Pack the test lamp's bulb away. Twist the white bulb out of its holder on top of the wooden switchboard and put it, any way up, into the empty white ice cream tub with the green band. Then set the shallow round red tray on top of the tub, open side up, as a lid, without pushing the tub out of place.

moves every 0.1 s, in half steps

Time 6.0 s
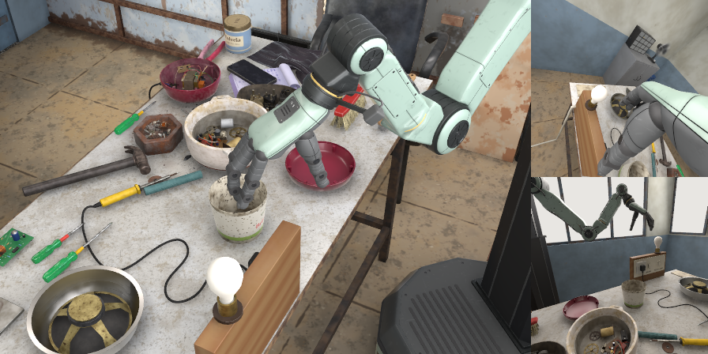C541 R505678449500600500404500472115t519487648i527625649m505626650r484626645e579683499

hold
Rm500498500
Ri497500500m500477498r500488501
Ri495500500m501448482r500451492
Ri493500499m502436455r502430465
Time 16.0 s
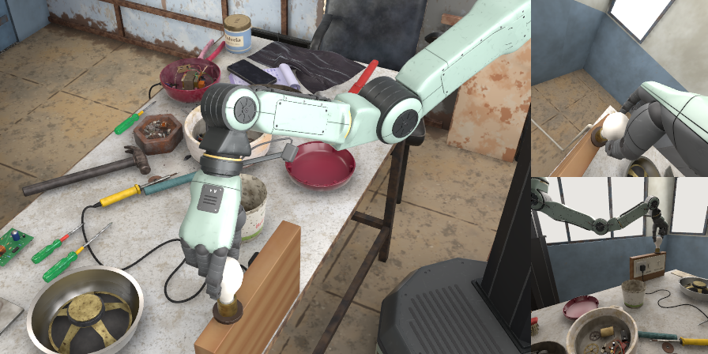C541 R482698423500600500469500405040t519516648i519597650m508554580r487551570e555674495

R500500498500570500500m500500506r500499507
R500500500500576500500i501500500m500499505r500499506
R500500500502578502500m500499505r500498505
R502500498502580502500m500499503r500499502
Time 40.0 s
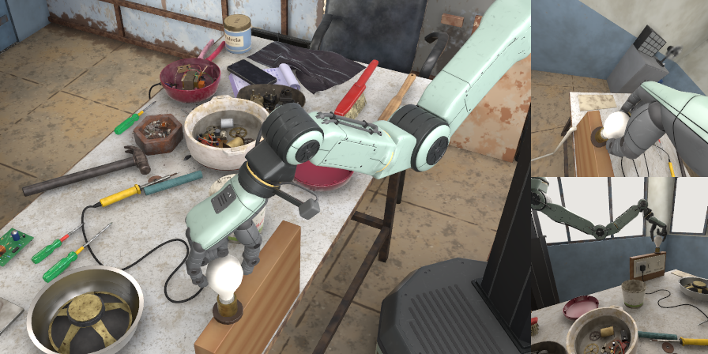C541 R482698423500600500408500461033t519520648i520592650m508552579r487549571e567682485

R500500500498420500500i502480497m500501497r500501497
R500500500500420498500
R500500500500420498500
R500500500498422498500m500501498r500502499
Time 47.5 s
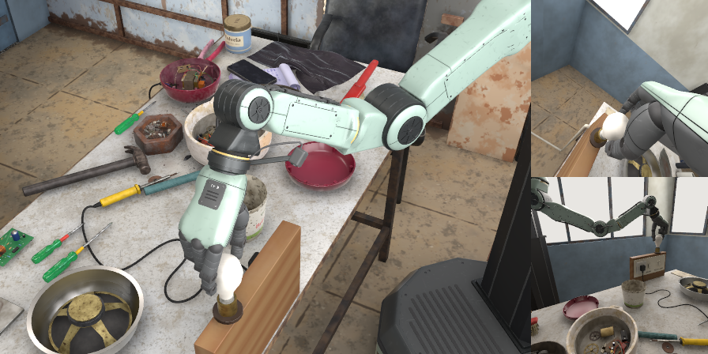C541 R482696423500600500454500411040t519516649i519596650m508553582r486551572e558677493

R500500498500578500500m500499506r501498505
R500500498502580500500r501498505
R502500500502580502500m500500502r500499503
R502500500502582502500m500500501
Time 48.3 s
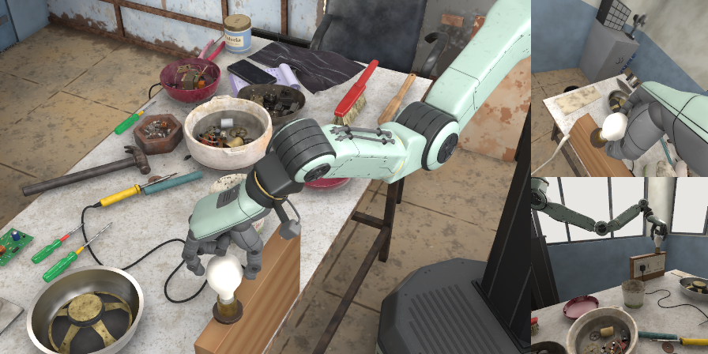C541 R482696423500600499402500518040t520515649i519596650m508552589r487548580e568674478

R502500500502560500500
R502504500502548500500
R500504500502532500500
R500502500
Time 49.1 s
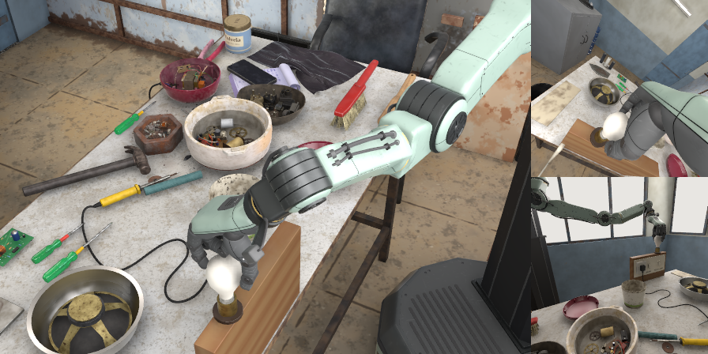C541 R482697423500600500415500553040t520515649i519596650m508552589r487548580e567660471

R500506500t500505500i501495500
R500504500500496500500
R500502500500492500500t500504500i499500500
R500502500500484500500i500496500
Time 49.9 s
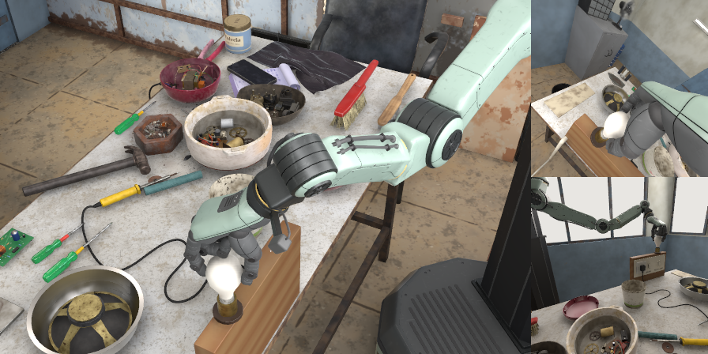C541 R482698423500600500402500521033t520520648i520592650m508552586r487548576e569674477

R500500500500428500500m500500496
R500500500500424500500m500500496r500500497
R500500502498420498500i503480497m500500496r500501497
R500500502498420498500
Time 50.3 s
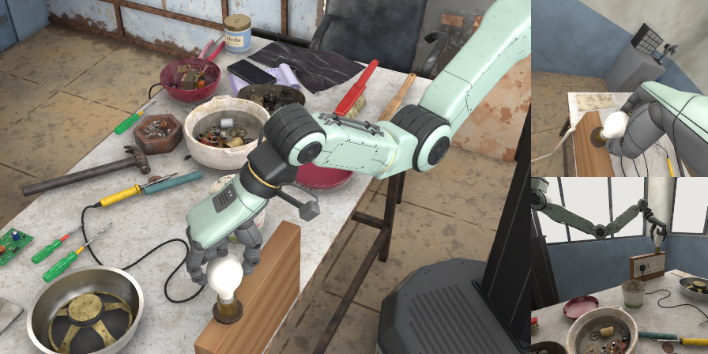C541 R482698423500600501404500471033t520520649i519592650m508553581r487549573e566682486

R500500502498420500500m500500496r500501497
R500500502498420500500
R498500500498420498500t500520497m500501497r500501497
R498500500500424498500
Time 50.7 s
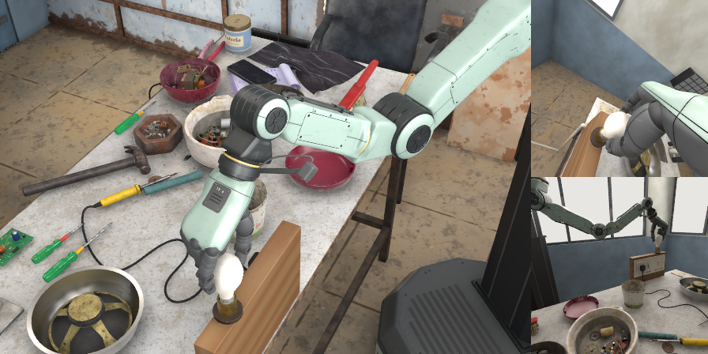C541 R482698423500600501444500417033t520520649i519591650m508553577r487550569e559679493

R498500500500430498500
R500498500498436498500r500501499
R500496502498448498500
R500492502498464498500
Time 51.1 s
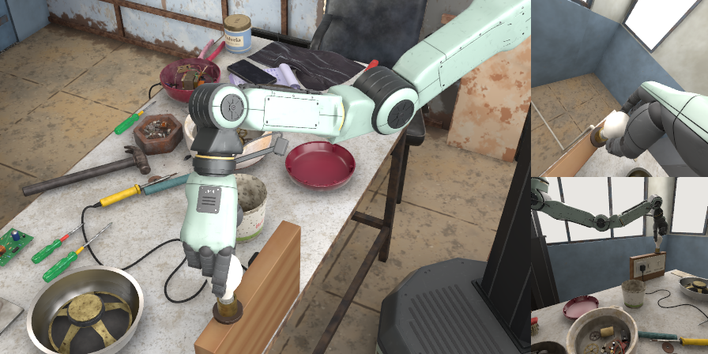C541 R482697423500600500489500401034t520520649i519591650m508554576r487551567e551666495

R500488500498482500500
R500488500500494500500
R500492500
R500494500
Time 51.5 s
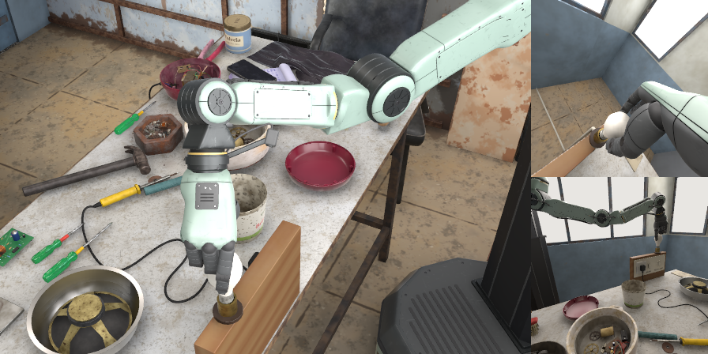C541 R482695423500600500497500400034t520520649i519591650m508554576r487551567e549661494

hold
hold
R500482502
R501468510
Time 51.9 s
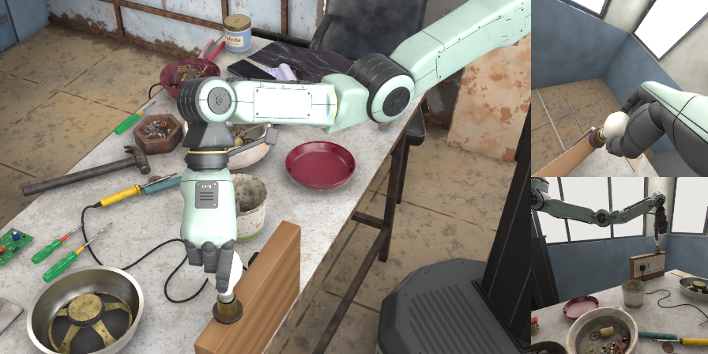C541 R482694423500600500497500400034t520520649i519591650m508554576r487551567e549660494

R500472534500506500500
R500490556500512500500
R500500572500516500500
R500502589500518498500
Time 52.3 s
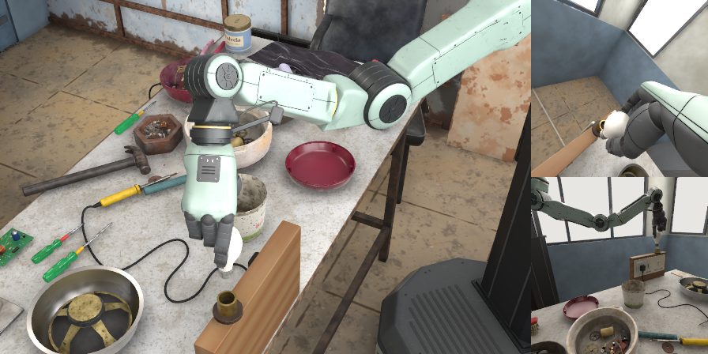C541 R482690432499600500491500400034t520520649i519591650m508554576r487551567e550669500

R501504600500520498500
R502506604500522498500
R502508604502522498500
R502512602502522500500
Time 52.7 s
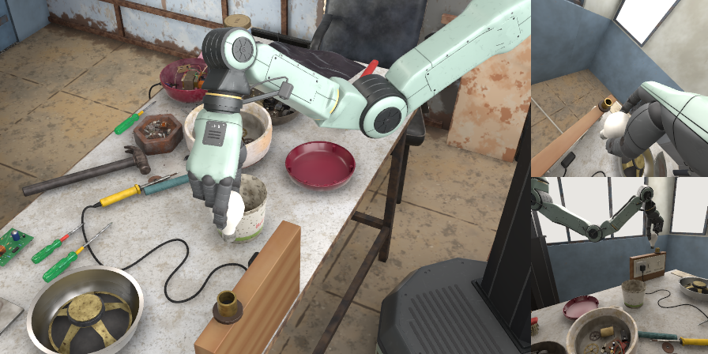C541 R482691456500600499473499404034t520520649i519591650m508554576r487551567e552683512

R500516603502520500500
R501522600502520498500
R501528600502518498500
R501534599502516498500
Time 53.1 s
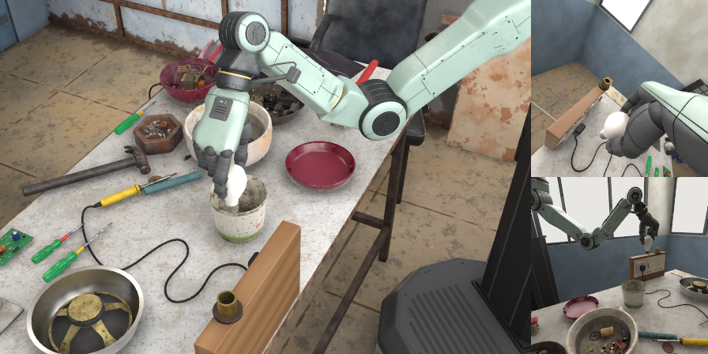C541 R483696478500600499459499409034t520520649i519591650m508554576r487551567e555693524

R499540595502516498500
R500546591502514500500
R502550588500512500500
R502552588500512500500
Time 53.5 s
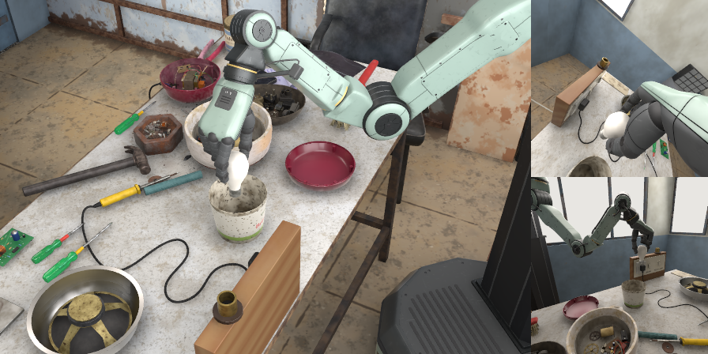C541 R483706499500600499449499414034t520520649i519591650m508554576r487551567e561702535

R500554589502512500500
R500552585502512500500
R501544574500512500500
R502532554500508500500
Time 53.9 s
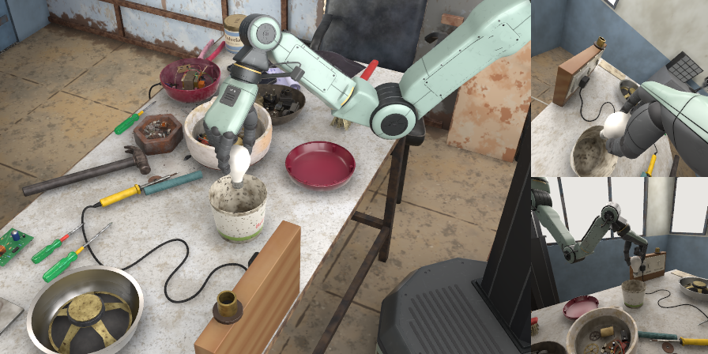C541 R483717517500600499441499419034t520520649i519591650m508554576r487551567e568709544

R502520534502504500500
R500510514
hold
R500500500
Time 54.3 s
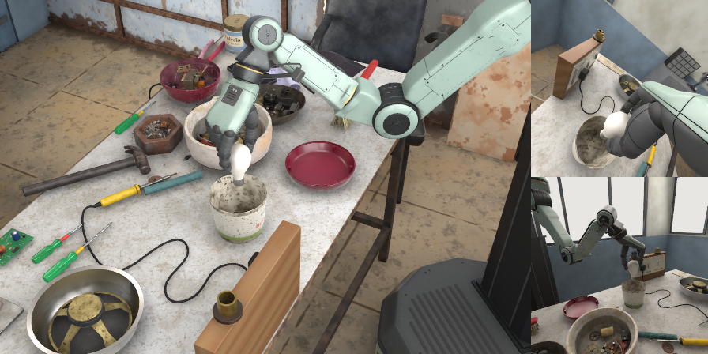C541 R483720522500600500440500420034t520520649i519591650m508554576r487551567e569710546

hold
hold
R500500500
R498508500
R494524501
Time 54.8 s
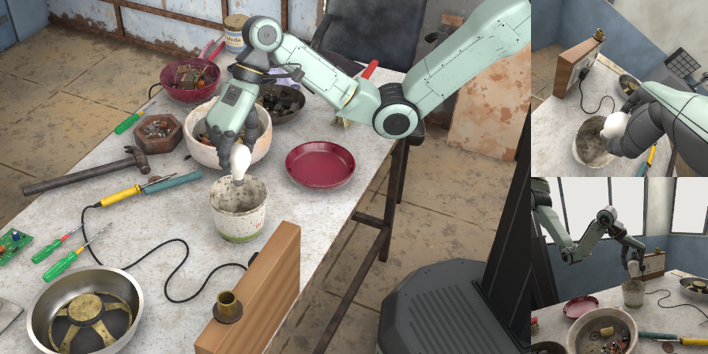C541 R483720522500600500440500420034t520520649i519591650m508554576r487551567e569710546

R492544501
R496560500
R498570500
R500574500
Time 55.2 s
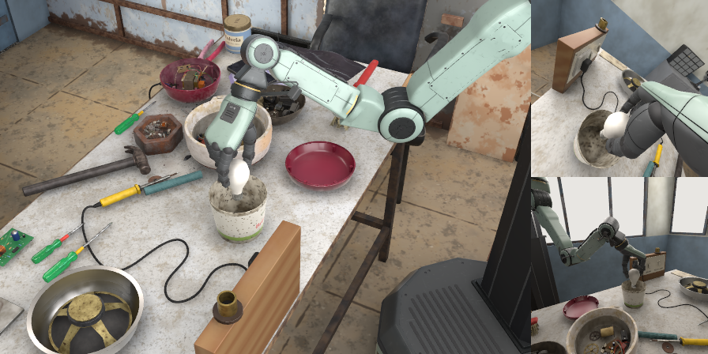C541 R482731522500600500440500420034t520520649i519591650m508554576r487551567e573713546

R500572500
R500570500
R500562502
R502546502
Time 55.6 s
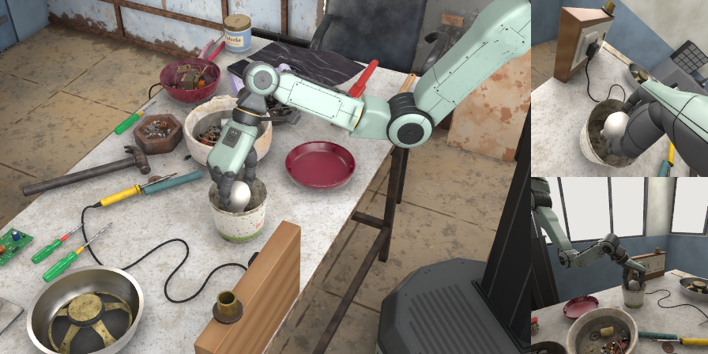C541 R482748522500600500440500420034t520520649i519591650m508554576r487551567e578716546

R502532500
R500524500
R500518500
R500510500
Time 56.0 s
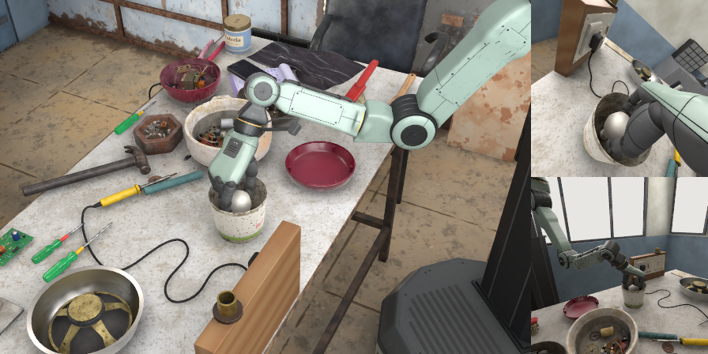C541 R482754522500600500440500420034t520520649i519591650m508554576r487551567e580718546

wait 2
Rt500512498i502488498
Rt500502500i500498500
Rt500499500i500501500
hold
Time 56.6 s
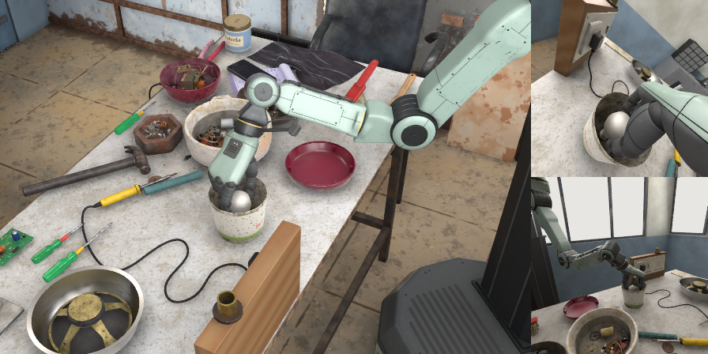C541 R482754522500600500440500420036t519519649i519593650m508554576r487551567e580718546

Rt500499500i500501500
hold
R500494500t500498500i500502500
R500480500i500501500
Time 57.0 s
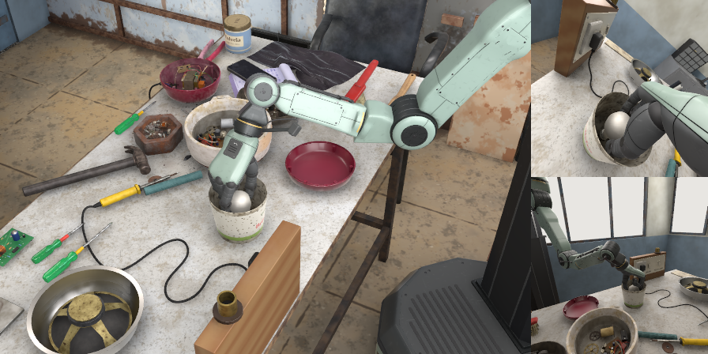C541 R482754522500600500440500420038t519517649i519594650m508554576r487551567e580718546

R500466500m500500501r500500501
R500454500t500501500m500499506r500498506
R500444500t500501500m500499507
R500432500m500500507r500499506
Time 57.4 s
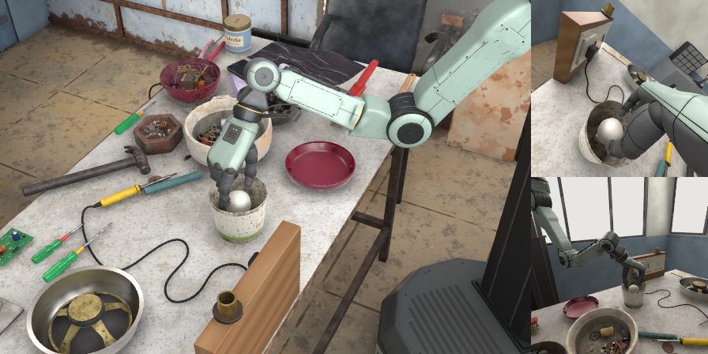C541 R482745522500600500440500420038t519517649i519595650m508553581r487550572e577716546

R500430500m500500507r500499507
R498444500m500500506
R498466500m500500505r500499504
R500486498
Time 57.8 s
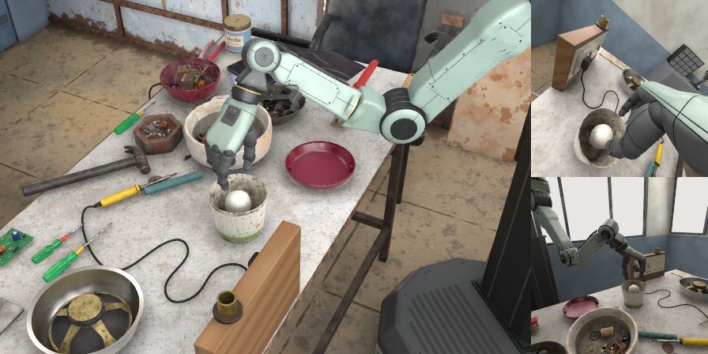C541 R482732522500600500440500420037t519517649i519595650m508553589r487548579e573713546

Rr500500501
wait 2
Ri500501500
Rt500495501i502507501m499500509
Rt500484502i505514502m498511534
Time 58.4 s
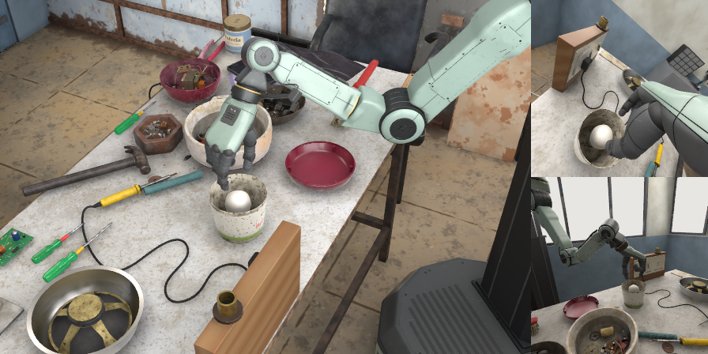C541 R482732522500600500440500420039t519516649i520597650m508552592r487548580e573713546

Rt501480501i508524500m499543554
Rt501479498i508520499m501569547
Rt500484497i507512498m502552525
Ri504507499m502529504
